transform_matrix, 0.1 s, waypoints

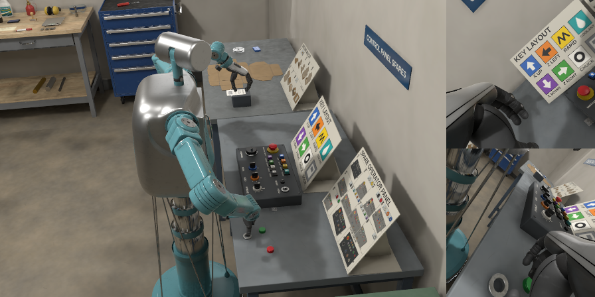R 260 -266 35, 1 0 -100, 25 97 0, 27, tips 16 18 107, 16 76 108, 7 43 74. L 308 424 318, 0 0 -100, -100 -1 0, 38, tips 15 -20 124, 24 -73 126, 6 -74 125. Base. Camera 124 -1700 1304, 3 85 -53, 100 -7 -6
right matrix: -0.968 0.251 0.008 0.260 0.251 0.968 0.000 -0.266 -0.008 0.002 -1.000 0.035; gripper: 0.027; thumb: 0.016 0.018 0.107; index: 0.016 0.076 0.108; middle: 0.007 0.043 0.074
left matrix: 0.007 -1.000 0.005 0.308 -1.000 -0.007 -0.003 0.424 0.003 -0.005 -1.000 0.318; gripper: 0.038; thumb: 0.015 -0.020 0.124; index: 0.024 -0.073 0.126; middle: 0.006 -0.074 0.125
base: 0.000 0.000 0.000

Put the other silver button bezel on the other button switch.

right matrix: -0.966 0.258 0.008 0.248 0.258 0.966 -0.001 -0.272 -0.007 0.001 -1.000 0.028
left matrix: 0.011 -1.000 0.009 0.309 -1.000 -0.011 0.000 0.424 0.001 -0.009 -1.000 0.319; gripper: 0.039
